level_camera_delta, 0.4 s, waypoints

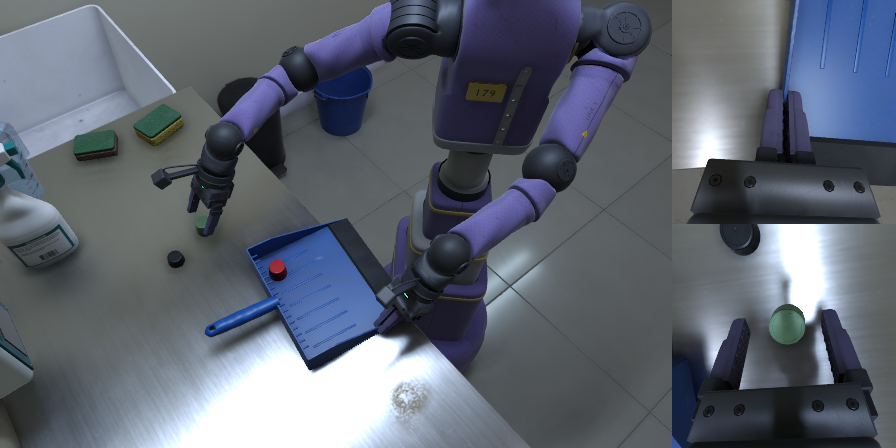R -262 799 594, -38 88 -28, -60 0 80, 58. L 80 820 380, -54 78 -31, -50 0 87, 3. Camera 843, 0 81 59, 100 0 0

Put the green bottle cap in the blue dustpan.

R499521501500499500460 L500500500500500500497
